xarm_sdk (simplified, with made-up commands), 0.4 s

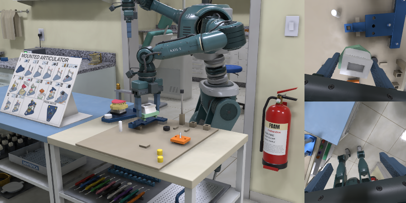R 398 -124 1191, 0 0 -100, 0 -100 0, 110. L 344 470 954, 0 0 -100, -84 -54 0, 71. Base. Camera 416 1707 1332, -7 -96 -26, -100 8 -2
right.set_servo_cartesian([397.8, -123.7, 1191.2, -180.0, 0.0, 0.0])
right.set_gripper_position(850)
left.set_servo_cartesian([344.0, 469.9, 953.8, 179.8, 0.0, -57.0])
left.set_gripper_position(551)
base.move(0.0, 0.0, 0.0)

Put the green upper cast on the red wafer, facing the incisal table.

right.set_servo_cartesian([397.7, -123.7, 1191.2, -180.0, 0.0, 0.0])
left.set_servo_cartesian([362.1, 431.9, 959.4, 179.7, -0.2, -39.8])
left.set_gripper_position(474)
